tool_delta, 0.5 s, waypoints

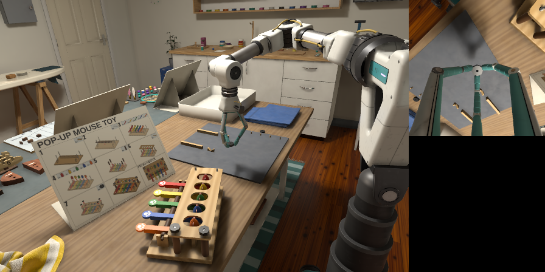R 85 501 959, 2 100 1, -100 2 9, 21, tips 0 -17 199, 16 10 199, -12 8 198. Base. Camera 612, -2 44 90, 100 4 0

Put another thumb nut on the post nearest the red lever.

R631594478500500454485t500510497i487491495m512494496 B500500500
